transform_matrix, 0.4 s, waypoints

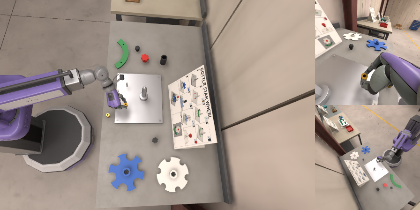R 657 24 89, 47 -1 -88, -6 -100 -3, 1, tips 15 29 122, 16 58 121, 7 32 70, -8 29 65, -17 31 56. Base. Camera 702 -308 1054, 14 31 -94, 99 -9 12
matrix: 0.881 -0.061 0.469 0.657 -0.066 -0.998 -0.006 0.024 0.468 -0.026 -0.883 0.089; gripper: 0.001; thumb: 0.015 0.029 0.122; index: 0.016 0.058 0.121; middle: 0.007 0.032 0.070; ring: -0.008 0.029 0.065; little: -0.017 0.031 0.056
base: 0.000 0.000 0.000

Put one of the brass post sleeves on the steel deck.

matrix: 0.881 -0.061 0.468 0.656 -0.066 -0.998 -0.006 0.025 0.468 -0.026 -0.884 0.049; gripper: 0.000; thumb: 0.016 0.040 0.119; index: 0.018 0.050 0.119; ring: -0.008 0.029 0.063; little: -0.016 0.031 0.058
base: 0.000 -0.001 0.000
